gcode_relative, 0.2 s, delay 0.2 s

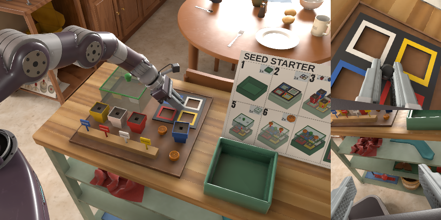R 290 -216 1024, 33 80 -50, 92 -40 -4, 94. L 605 408 874, 55 -29 -78, -46 -89 0, 18. Base. Camera 284 -286 1609, 25 66 -71, 92 -39 -4

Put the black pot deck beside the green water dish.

T2 G91 G1 X-5.6 Y-8.1 Z35.5 A0.1 B0.0 C0.2 S8.0
